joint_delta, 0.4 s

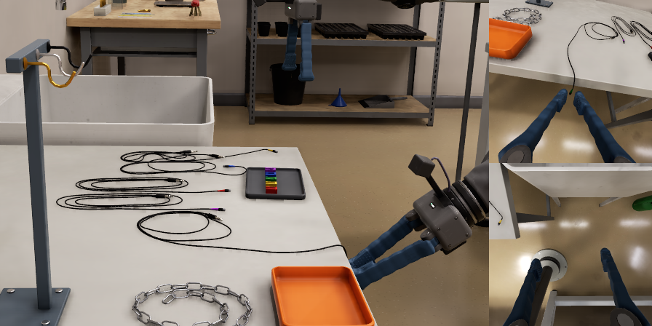R joints 66 50 -57 89 121 -130 74, 570 -350 949, 0 0 -100, 11 -99 0, 124. L joints 49 64 -87 104 8 -44 101, 601 355 780, 80 -4 -59, -5 -100 0, 15. Camera 876 1293 1231, -11 -95 -29, -99 11 2

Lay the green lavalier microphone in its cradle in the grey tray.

L510493496488519504484500
